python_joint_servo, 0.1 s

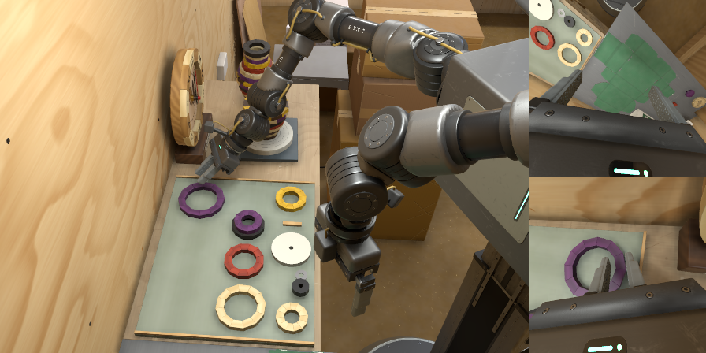R joints 71 75 -124 95 6 -22 -79, 515 -576 59, 70 -8 -71, -12 -99 0, 25. L joints 146 0 -135 110 -31 39 -161, 454 59 396, 0 0 -100, 0 100 0, 110. Torso joints 914. Base. Camera 741 461 1091, -26 -66 -70, -93 37 0
right.servo_j([1.247, 1.316, -2.159, 1.654, 0.105, -0.392, -1.377])
right.gripper.move(0.025)
left.servo_j([2.540, -0.007, -2.362, 1.922, -0.535, 0.686, -2.814])
left.gripper.move(0.110)
torso.move(0.914)
base.move(0.000, 0.000, 0.000)

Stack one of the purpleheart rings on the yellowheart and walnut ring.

right.servo_j([1.210, 1.270, -2.159, 1.591, 0.135, -0.375, -1.360])
left.servo_j([2.539, -0.007, -2.363, 1.921, -0.535, 0.687, -2.815])
